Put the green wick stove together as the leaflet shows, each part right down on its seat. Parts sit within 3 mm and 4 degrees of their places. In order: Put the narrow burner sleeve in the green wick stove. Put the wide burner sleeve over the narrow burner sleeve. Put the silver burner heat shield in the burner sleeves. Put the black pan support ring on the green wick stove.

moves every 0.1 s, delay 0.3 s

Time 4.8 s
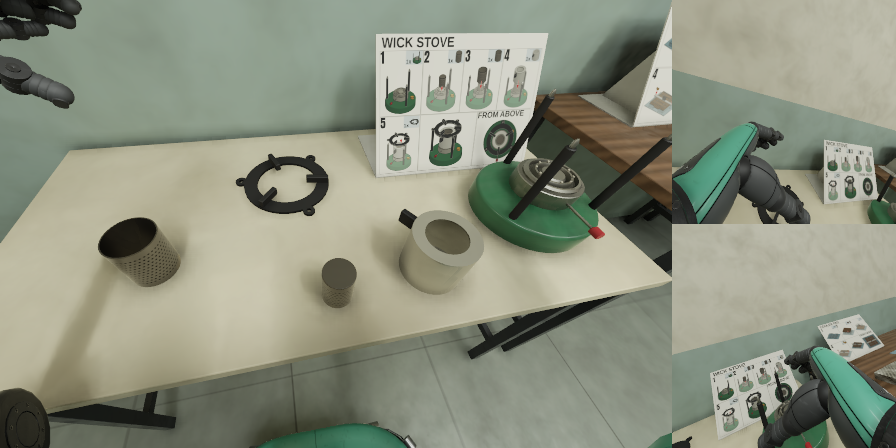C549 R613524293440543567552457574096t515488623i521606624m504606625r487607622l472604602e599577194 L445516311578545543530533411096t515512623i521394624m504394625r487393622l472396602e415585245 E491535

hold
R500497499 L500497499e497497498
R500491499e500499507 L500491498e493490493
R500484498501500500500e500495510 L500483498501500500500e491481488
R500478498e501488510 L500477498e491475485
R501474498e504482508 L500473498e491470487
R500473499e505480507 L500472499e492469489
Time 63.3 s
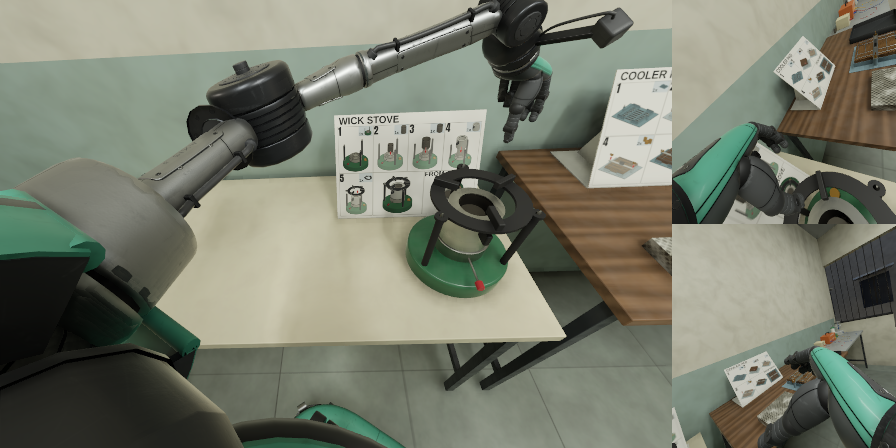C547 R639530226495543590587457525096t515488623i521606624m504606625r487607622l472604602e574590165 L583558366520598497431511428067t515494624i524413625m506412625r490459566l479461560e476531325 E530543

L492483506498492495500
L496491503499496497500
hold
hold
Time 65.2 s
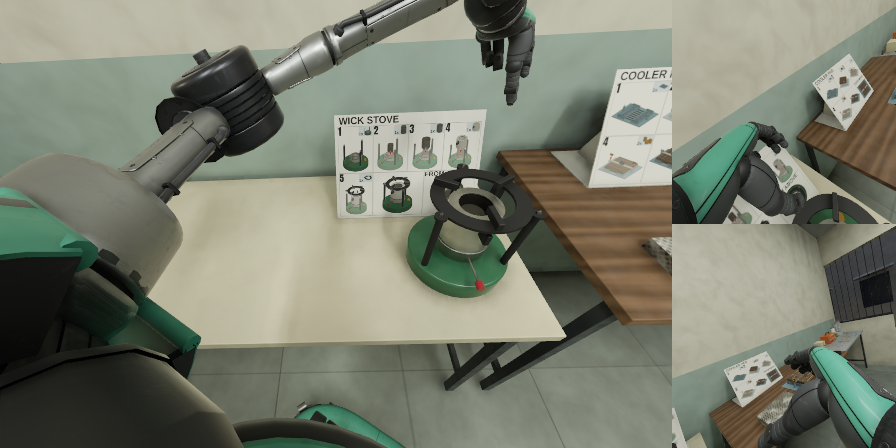C547 R639530226495543590587457525096t515488623i521606624m504606625r487607622l472604602e574590165 L577544371537593499453517413067t515494624i524413625m506412625r490459566l478461560e468528327 E530543

hold
hold
hold
hold
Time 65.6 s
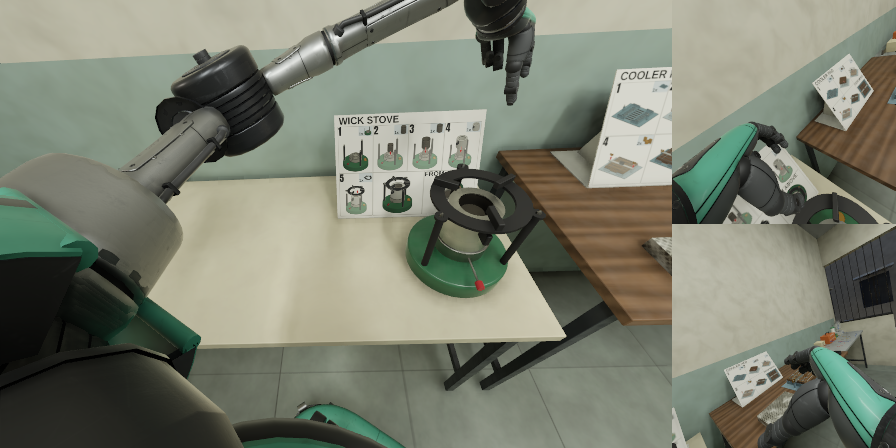C547 R639530226495543590587457525096t515488623i521606624m504606625r487607622l472604602e574590165 L577544371537593499453517413067t515494624i524413625m506412625r490459566l478461560e468528327 E530543

done
